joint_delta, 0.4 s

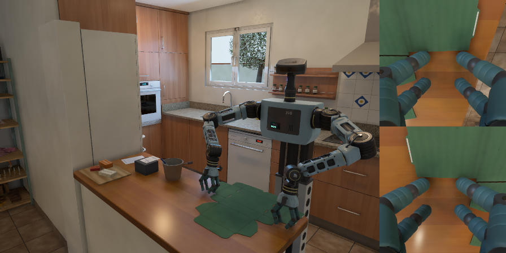R joints 71 46 -96 94 64 -64 -35, 517 -206 959, 21 0 -98, -1 100 0, 29, tips 18 -22 131, 19 23 131, -19 22 131, -19 -22 131. L joints 77 49 -104 96 67 -59 -35, 513 232 959, 22 0 -98, -1 100 0, 29, tips 18 23 131, 19 -22 131, -19 -23 131, -19 23 131. Torso joints 863. Base. Camera 1491 662 1627, -67 -70 -23, -72 69 -1

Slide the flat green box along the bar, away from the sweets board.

R496508498513498501503504t501498500i500502501m500500500r500500500 L498507498513495499507503t500500500i500498501m500500500r500500500 B500500500
